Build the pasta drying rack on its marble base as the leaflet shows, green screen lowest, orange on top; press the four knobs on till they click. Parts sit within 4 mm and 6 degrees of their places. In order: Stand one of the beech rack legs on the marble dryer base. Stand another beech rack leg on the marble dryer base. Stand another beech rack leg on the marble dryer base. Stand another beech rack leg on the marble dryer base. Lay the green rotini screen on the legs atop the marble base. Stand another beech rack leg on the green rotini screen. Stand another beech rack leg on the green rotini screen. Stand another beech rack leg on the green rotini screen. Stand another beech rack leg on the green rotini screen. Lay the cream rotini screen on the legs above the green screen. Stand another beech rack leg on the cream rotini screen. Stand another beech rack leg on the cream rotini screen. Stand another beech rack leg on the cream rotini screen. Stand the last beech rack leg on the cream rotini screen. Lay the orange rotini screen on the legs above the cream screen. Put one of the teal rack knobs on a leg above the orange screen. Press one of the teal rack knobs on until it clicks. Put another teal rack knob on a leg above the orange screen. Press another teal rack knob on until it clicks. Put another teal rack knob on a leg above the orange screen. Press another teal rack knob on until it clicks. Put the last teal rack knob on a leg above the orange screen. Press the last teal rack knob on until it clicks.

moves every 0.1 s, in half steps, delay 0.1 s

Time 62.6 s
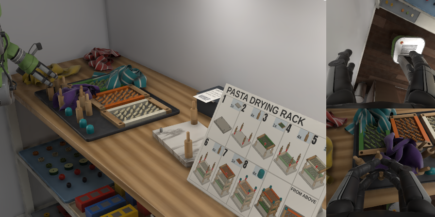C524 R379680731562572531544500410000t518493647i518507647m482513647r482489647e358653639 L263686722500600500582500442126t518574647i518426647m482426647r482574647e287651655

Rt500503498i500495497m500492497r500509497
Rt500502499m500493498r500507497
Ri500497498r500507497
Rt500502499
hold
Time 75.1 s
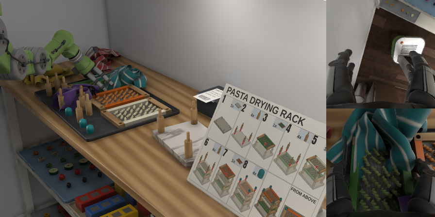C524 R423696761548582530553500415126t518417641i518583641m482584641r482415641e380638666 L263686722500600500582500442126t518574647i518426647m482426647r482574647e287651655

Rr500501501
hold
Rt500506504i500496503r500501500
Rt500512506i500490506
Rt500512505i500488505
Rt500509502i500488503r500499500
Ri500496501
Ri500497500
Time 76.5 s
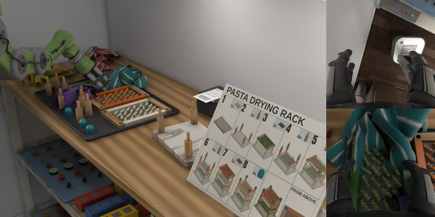C524 R422696761548582531554500416059t518451651i518526649m482580642r482419642e380638666 L263685722500600500582500442126t518574647i518426647m482426647r482574647e287650655

Rt500475494i500542497m500487504r500514504
Rt500470495m500484505r500516505
Rm500481506r500519506
Rt500496498i500519496m500478507r500522507
Rm500475508r500525508
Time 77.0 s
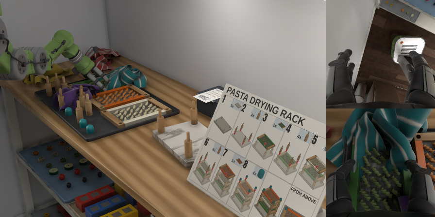C524 R423696761548582530553500415118t518432646i518566647m482581642r482419641e380638666 L263686722500600500582500442126t518574647i518426647m482426647r482574647e287651655

Rm500473508r500528508
Rm500470508r500530508
Rm500468508r500533508
Rm500465508r500536508
Rm500463509r500538509
Rm500460509r500541509
Rm500457508r500543509
Rm500455508r500546509
Rm500452508r500548508
Rm500450508r500551508
Rm500448508r500553508
Rm500446507r500555507
Rm500445507
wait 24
R506478494
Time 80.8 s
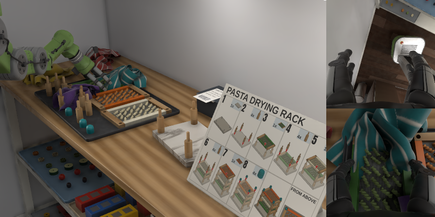C524 R423696761548582530553500415119t518432646i518567647m482580642r482420642e380638666 L263686722500600500582500442126t518574647i518426647m482426647r482574647e287650655

R513458487500504500500
R532450468502514500500
R553458449502524500500
R568468436500530500500
R576474431498532500500
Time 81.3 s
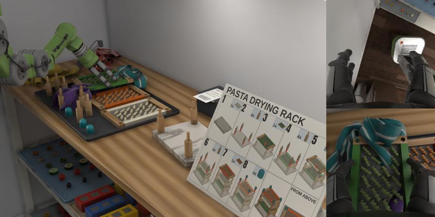C524 R435686749553582522537501407119t518432646i518567647m482580642r482420642e383640661 L263685722500600500582500442126t518574647i518426647m482426647r482574647e287650655

R576478429498534500500
R576480429500534500500
R576480429500534500500
R575476427500534498500
R573476425498534498500
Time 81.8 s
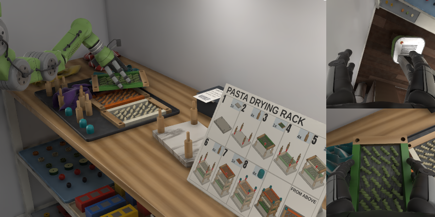C524 R454681732557582506510501401119t518432646i518567647m482580642r482420642e391640656 L263685722500600500582500442126t518574647i518426647m482426647r482574647e287650655

R571478423498534500500
R569478421500534500500
R567480420500532500500
R563480418498532500500
R559478414498534500500
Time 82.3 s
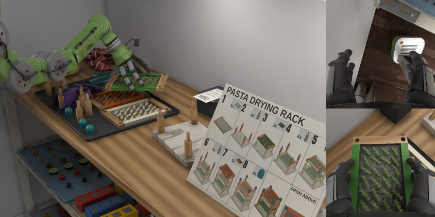C524 R474676708555582487476500403119t518432646i518567647m482580642r482420642e400638652 L263685722500600500582500442126t518574647i518426647m482426647r482574647e287650655

R556478412500534500500
R554480412500532500500
R550478411498532498500
R548480407498532500500
R544480407498532500500
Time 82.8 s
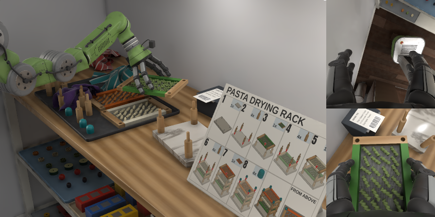C524 R489671684549582471448500414119t518432646i518567647m482580642r482420642e408636645 L263685722500600500582500442126t518574647i518426647m482426647r482574647e287650655

R542480405498532500500
R538480403500530500500
R536480404500530500500
R536478404500530500500
R538480405498530500500
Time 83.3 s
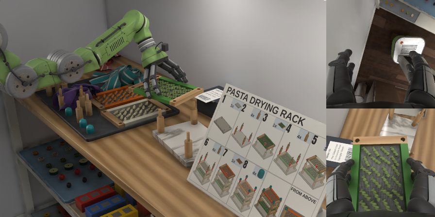C524 R499666657539582458426500432119t518432646i518567647m482580642r482420642e416634637 L263685722500600500582500442126t518574647i518426647m482426647r482574647e287650655

R538480405498530500500
R536480405500532500500
R534488410500530500500
R531498418500526498500
R518514445500516500500
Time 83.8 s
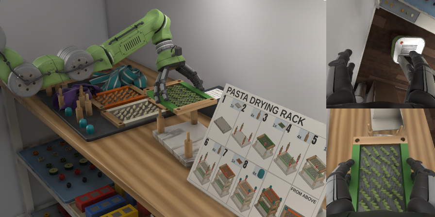C524 R509664633526582449411500455119t518432646i518567647m482580642r482420642e426629629 L263685722500600500582500442126t518574647i518426647m482426647r482574647e287650655

R506522474500508500500
R499516490
hold
hold
hold
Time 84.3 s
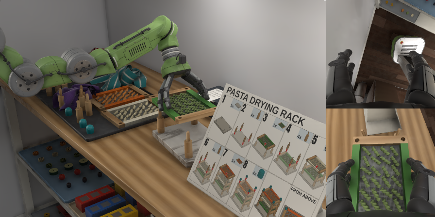C524 R510668631525582449410500456119t518432646i518567647m482580642r482420642e427631628 L263685722500600500582500442126t518574647i518426647m482426647r482574647e287651655

hold
hold
hold
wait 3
R498498498
hold
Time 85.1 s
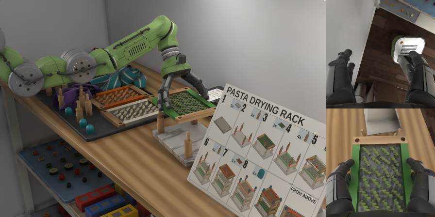C524 R510668631525582449410500456119t518432646i518567647m482580642r482420642e427631628 L263685722500600500582500442126t518574647i518426647m482426647r482574647e287651655

hold
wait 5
R503498484
R512500467
R519500455
R521500449498502500500
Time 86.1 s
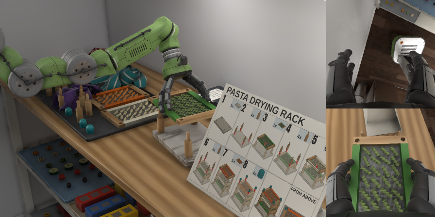C524 R512668627525582449410500456119t518432646i518567647m482580642r482420642e428632625 L263685722500600500582500442126t518574647i518426647m482426647r482574647e287651655

R515500457
R508500471500500500500
R503500488
R500504496
R498508500
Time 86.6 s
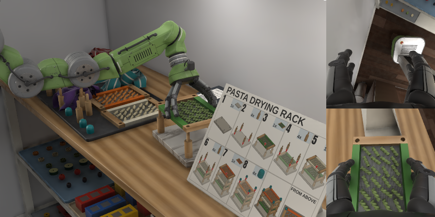C524 R515670619524582448410499457119t518432646i518567647m482580642r482420642e430632622 L263685722500600500582500442126t518574647i518426647m482426647r482574647e287651655

R496510500
R496512498
R498512498
hold
R496500500
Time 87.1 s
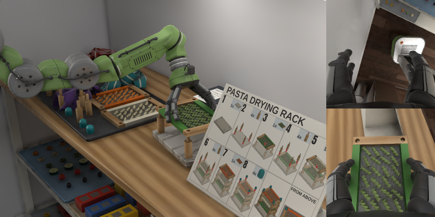C524 R515673619524582448410499457119t518432646i518567647m482580642r482420642e430634622 L263685722500600500582500442126t518574647i518426647m482426647r482574647e287651655

hold
hold
hold
hold
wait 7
R498506498
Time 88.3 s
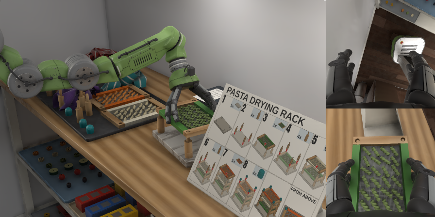C524 R515674619524582448410499457119t518432646i518567647m482580642r482420642e430634622 L263685722500600500582500442126t518574647i518426647m482426647r482574647e287651655

R498518500
R498522500
R498518500
R496510498
hold
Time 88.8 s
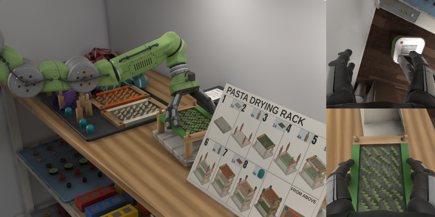C524 R515678619525582448410500457119t518432646i518567647m482580642r482420641e429636622 L263685722500600500582500442126t518574647i518426647m482426647r482574647e287650655

hold
hold
Rt500494500i500510498m500454511r500546511
Rt500485495i500515495m500461510r500539510
Rt500481491i500518491m500469509r500531509
Rt500481488i500518489m500477507r500523507
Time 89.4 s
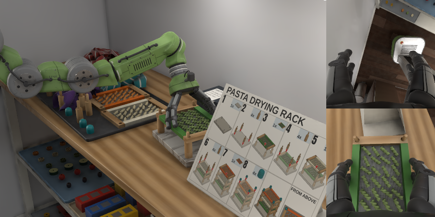C524 R515678619525582448410500457126t518422644i518578644m482581642r482419642e429636622 L263685722500600500582500442126t518574647i518426647m482426647r482574647e287651655

Rt500482487i500520488m500489505r500511506
Rt500487489i500516490m500495503r500505503
Rm500500501r500501501
Rm500503499r500498499
Rm500507497r500494497
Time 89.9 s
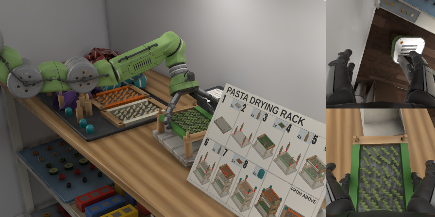C524 R515678619525582448410500457126t518400627i518602629m482583642r482417641e429637622 L263685722500600500582500442126t518574647i518426647m482426647r482574647e287651655

Rm500510494r500491495
Rm500513491r500488493
Rm500512491r500487491
Rm500509492r500491492
Rr500495495
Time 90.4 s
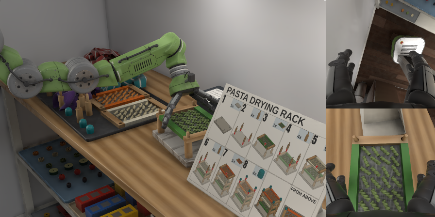C524 R515679619524582448410499457126t518400627i518602629m482599632r482401632e429637622 L263685722500600500582500442126t518574647i518426647m482426647r482574647e287651655

Rr500497497
Rm500502499
hold
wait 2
R496498500
hold
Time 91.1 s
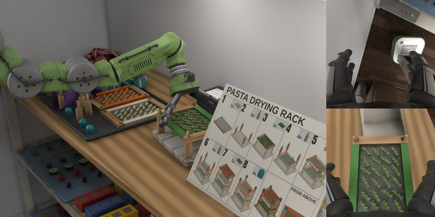C524 R515679619524582448410499457126t518400627i518602629m482603629r482398628e429637622 L263685722500600500582500442126t518574647i518426647m482426647r482574647e287651655

R496496500
hold
R498498500
hold
R498488500t500506505i500494503m500494504r500506504
R496468500t500511509i500488507m500488507r500512507
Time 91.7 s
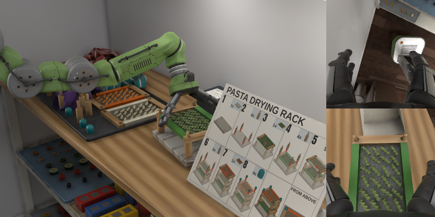C524 R515678619524582448410499457126t518401628i518601630m482601630r482399629e429636622 L263685722500600500582500442126t518574647i518426647m482426647r482574647e287651655

R485450511500494500500t500512510i500487508m500488507r500513508
R466440528498484498500t500511509i500488509m500489507r500512508
R447450548498476498500t500511508i500489508m500490507r500511508
R434472560498468500500t500511507i500487508m500487508r500512508
R428492567498466500500t500510506i500485507m500487508r500513508
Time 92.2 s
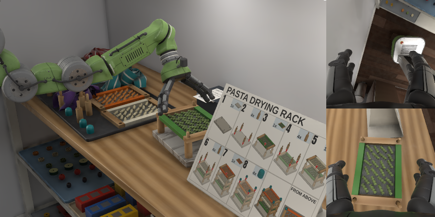C524 R507666627533581452417500444126t518418642i518584641m482585640r482416641e419638623 L263685722500600500582500442126t518574647i518426647m482426647r482574647e287651655

R426500569498466498500t500509503i500486504m500488505r500513504
R426500569496464498500t500507502i500489502m500488503r500513503
R426500569496464500500t500506500i500490500m500490501r500512500
R426502569498464500500i500488500m500488500r500512500
R428502569500464500500t500505500i500489500m500489500r500511500
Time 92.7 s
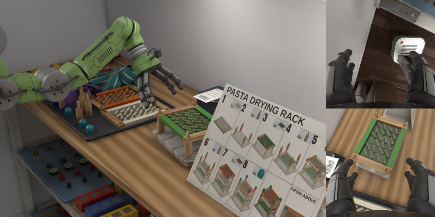C524 R488666646549579464441500420116t518431647i518564647m482566647r482436647e400646624 L263685722500600500582500442126t518574647i518426647m482426647r482574647e287651655

R428500569498464500500t500508500i500488500m500489500r500512500
R426500569498466498500t500510500i500488500m500489500r500512500
R426502569500466498500t500510500i500488500m500489500r500511500
R426502569500464498500t500509500i500488500m500489500r500512500
R428500567500464498500t500509500i500488500m500489500r500512500
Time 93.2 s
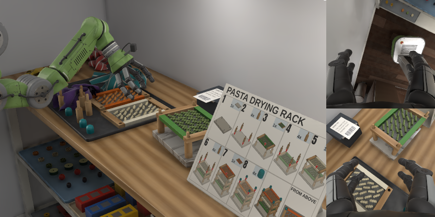C524 R466666668561578483474500403082t518446647i518543647m482547647r482456647e387650622 L263685722500600500582500442126t518574647i518426647m482426647r482574647e287651655

R428500567500464498500t500509500i500488500m500488500r500512500
R430500567500464500500t500510500i500489500m500488500r500511500
R432500562500466500500t500510500i500495500m500489500r500505500
R436500558502468498500t500510500i500496500m500495500r500505500
R441500554502470498500t500512500m500496500
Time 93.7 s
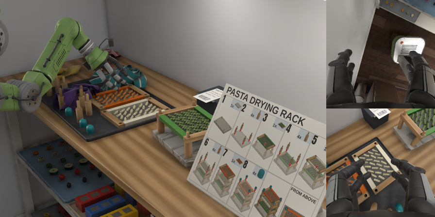C524 R449666685564577502503499400055t518460647i518531647m482532647r482468647e379653621 L263685722500600500582500442126t518574647i518426647m482426647r482574647e287651655

R451500545500476500500t500503500i500493499m500494499r500506499
R464500532500482500500t500513497i500479494m500478494r500521494
R479500517502488500500t500504500i500501500m500500499r500499500
R490500507m500506501
hold
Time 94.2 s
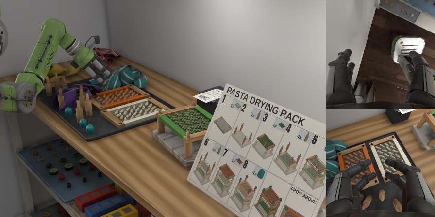C524 R439666695564576513521500402036t518472646i518524646m482524645r482475646e377654621 L263685722500600500582500442126t518574647i518426647m482426647r482574647e287651655

hold
hold
hold
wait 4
R502500496
hold
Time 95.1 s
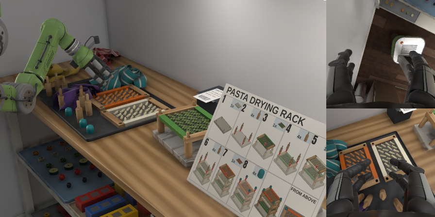C524 R439666694564576513521500402042t518471647i518529647m482529646r482471647e377654621 L263685722500600500582500442126t518574647i518426647m482426647r482574647e287651655

hold
hold
R485498511500492500500
R470498528500484498500
R455500541500478498500
R441500552502472498500
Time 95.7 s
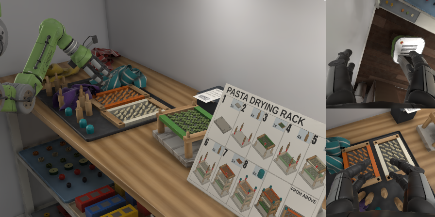C524 R435666699563575518529499404042t518471647i518529647m482529646r482471647e375654622 L263685722500600500582500442126t518574647i518426647m482426647r482574647e287651655

R434500558502468498500
R432498562502466498500
R432498562502464500500
R432500562502464500500
R432498562504466498500
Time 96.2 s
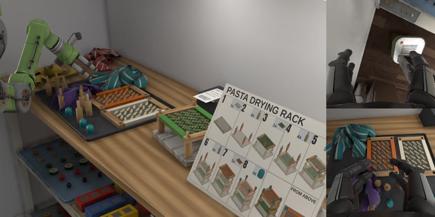C524 R414666718555574539559499419042t518471647i518529647m482529646r482471647e372654626 L263685722500600500582500442126t518574647i518426647m482426647r482574647e287651655

R432500561504466498500
R432498561504464500500
R434500560504464500500
R438508558504468500500
R447518549502472500500
